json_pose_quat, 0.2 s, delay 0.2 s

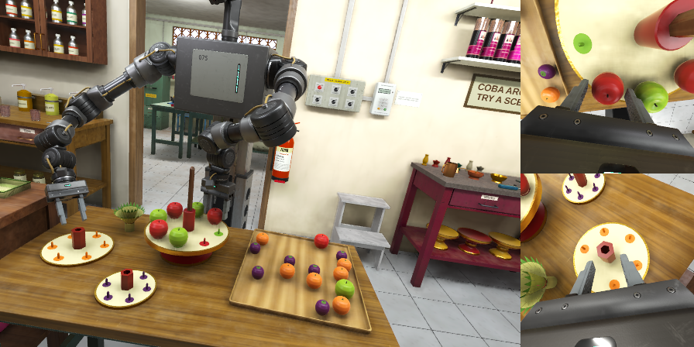R 501 -297 90, 32 56 -77, 86 -50 0, 46. L 296 101 124, 0 0 -100, -20 -98 0, 66. Base. Camera 1208 440 578, -94 -20 -29, -25 96 13
{"right": {"position": [0.501, -0.297, 0.090], "rotation": [0.171, -0.816, -0.467, -0.295], "gripper": 0.046}, "left": {"position": [0.296, 0.101, 0.124], "rotation": [0.000, -0.995, 0.099, 0.001], "gripper": 0.066}, "base": [0.000, 0.000, 0.000]}

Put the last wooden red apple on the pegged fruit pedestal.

{"left": {"position": [0.282, 0.162, 0.166]}}
